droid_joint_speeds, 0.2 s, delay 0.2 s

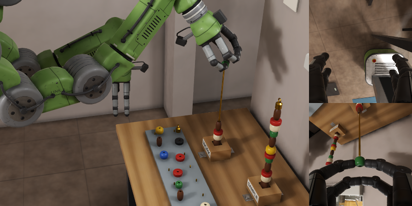R joints -27 26 51 58 104 130 75, 669 -35 295, 61 -23 -76, 34 94 0, 13, tips 18 -15 130, 18 14 131, -18 7 128, -18 -4 127. L joints 14 -36 63 84 57 -144 131, 383 271 3, 0 0 -100, -5 -100 0, 126, tips 18 74 147, 18 -74 147, -18 -74 147, -18 74 147. Torso joints 601. Base. Camera 384 -1052 843, 7 84 -54, 100 -8 0

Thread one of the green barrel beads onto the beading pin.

[0.00, 0.01, -0.01, 0.00, 0.01, -0.01, 0.01, 1.00, 0.000, 0.000, 0.000, 0.000, 0.000, 0.000, 0.000, 0.000, 0.000, 0.000, 0.000, 0.000, 0.00, 0.00, 0.00, 0.00, 0.00, 0.00, 0.00, 0.00, 0.000, 0.000, 0.000, 0.000, 0.000, 0.000, 0.000, 0.000, 0.000, 0.000, 0.000, 0.000, 0.000, 0.000, 0.000, 0.00]
